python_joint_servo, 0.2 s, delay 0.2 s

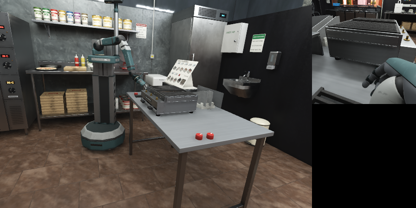R joints -58 73 86 -30 53, 382 594 850, -20 59 -78, 95 32 0, 38, tips 15 10 124, 15 83 125, 6 43 74. Torso joints 774. Base. Camera 2051 676 1205, -96 0 -29, -1 100 6
arm.servo_j([-1.020, 1.272, 1.500, -0.525, 0.923])
arm.gripper.move(0.038)
arm.move_thumb(0.015, 0.010, 0.124)
arm.move_index(0.015, 0.083, 0.125)
arm.move_middle(0.006, 0.043, 0.074)
torso.move(0.774)
base.move(0.000, 0.000, 0.000)

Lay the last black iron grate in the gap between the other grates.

arm.servo_j([-1.019, 1.320, 1.465, -0.537, 0.922])
